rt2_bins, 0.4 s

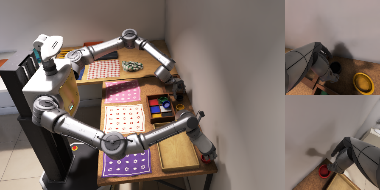R 878 -274 871, 29 18 -94, 53 -85 0, 17, tips 15 27 134, 17 73 135, 7 47 81, -11 43 71. L 763 232 830, 21 -17 -96, -64 -77 0, 43, tips 12 -10 134, 17 -92 135, 7 -47 80, -11 -44 71. Base. Camera 641 -988 1805, -8 78 -63, 100 8 -4

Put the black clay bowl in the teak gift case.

0 128 128 128 128 128 128 213 128 128 128 128 128 128 128 128 128 128 128 128 128 128 121 128 128 128 149 128 128 128 128 128 128 128 128 128 128 128 128 128 128 128
